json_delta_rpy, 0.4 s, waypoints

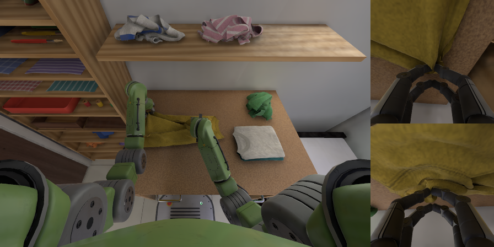R 534 -80 847, 64 -7 -77, 10 100 0, 0, tips 18 -9 144, 18 5 143, -18 5 143, -18 -5 143. L 628 231 833, 30 4 -95, -12 99 0, 0, tips 18 9 147, 18 -6 146, -18 -5 144, -18 5 144. Base. Head 0 57. Camera 103 0 1502, 54 0 -84, 0 -100 0

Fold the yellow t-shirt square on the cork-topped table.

{"right": {"position": {"x": -0.4, "y": 0.0, "z": 0.2}, "thumb": {"thumb_x": 0.2, "thumb_y": 20.0, "thumb_z": -11.1}, "index": {"index_x": 0.0, "index_y": -26.7, "index_z": -16.8}, "middle": {"middle_x": 0.0, "middle_y": -26.2, "middle_z": -16.4}, "ring": {"ring_x": 0.0, "ring_y": 26.6, "ring_z": -16.4}}, "left": {"position": {"x": 6.8, "y": 1.7, "z": -2.3}, "rotation": {"roll": 0.0, "pitch": 0.3, "yaw": 0.0}, "thumb": {"thumb_x": 0.0, "thumb_y": 2.0, "thumb_z": 0.0}, "index": {"index_x": 0.0, "index_y": -4.2, "index_z": 0.1}, "middle": {"middle_x": 0.0, "middle_y": -6.2, "middle_z": 2.2}, "ring": {"ring_x": 0.0, "ring_y": 6.1, "ring_z": 2.2}}, "base": {"forward": -0.1, "left": 0.0, "turn_left": 0.0}}
